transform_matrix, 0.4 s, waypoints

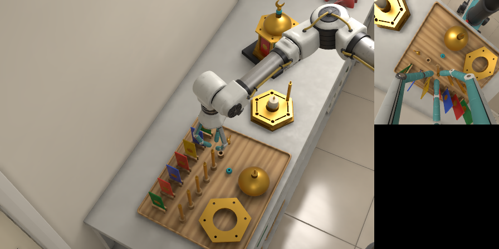R 587 -155 1010, -1 0 -100, 0 100 0, 19, tips 0 -16 199, 14 8 200, -13 8 200. Base. Camera 268 535 2274, 28 -48 -83, -91 -40 -8
matrix: -1.000 0.003 -0.010 0.587 0.003 1.000 0.000 -0.155 0.010 0.000 -1.000 1.010; gripper: 0.019; thumb: 0.000 -0.016 0.199; index: 0.014 0.008 0.200; middle: -0.013 0.008 0.200
base: 0.000 0.000 0.000

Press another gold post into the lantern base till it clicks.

matrix: -1.000 0.003 -0.004 0.590 0.003 1.000 0.006 -0.147 0.004 0.006 -1.000 0.987; index: 0.014 0.009 0.200; middle: -0.013 0.008 0.199
